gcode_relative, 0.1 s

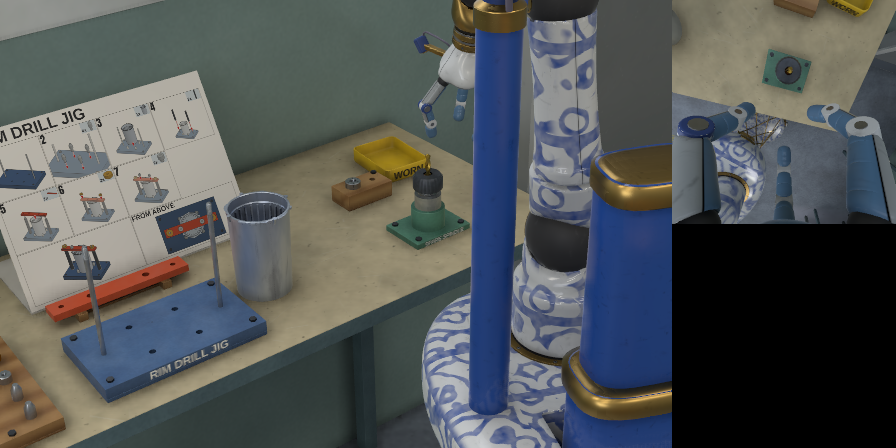R 424 37 225, 15 8 -98, 14 -99 -6, 65, tips 0 -45 147, 33 19 146, -33 19 146. Base. Camera -1132 553 982, 85 -17 -50, -22 -98 -5

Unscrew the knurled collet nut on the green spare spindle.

G91 G1 X9.8 Y9.3 Z-5.4 A-0.1 B3.4 C-5.3 S67.8
M100 (index) 2.3 1.7 1.2
M100 (middle) -2.1 1.0 1.1
